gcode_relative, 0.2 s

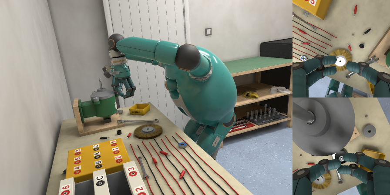R 482 9 985, 12 0 -99, -48 -87 -6, 0, tips 0 -10 129, 12 11 131, -12 0 127. L 488 277 1019, 0 0 -100, 42 -91 0, 17, tips 0 18 130, 12 -17 131, -12 -16 131. Base. Camera 631 1170 1282, -25 -92 -29, -95 29 -12

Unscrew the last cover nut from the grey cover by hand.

T1 G91 G1 X-0.3 Y-0.2 Z0.3 A-0.9 B0.1 C7.7 S0.0
T1 M100 (thumb) 0.0 -9.8 6.8
T1 M100 (index) 0.0 11.1 5.3
T1 M100 (middle) 0.0 2.3 1.4
T2 G91 G1 X0.0 Y0.0 Z0.0 A0.0 B0.0 C0.0 S17.0
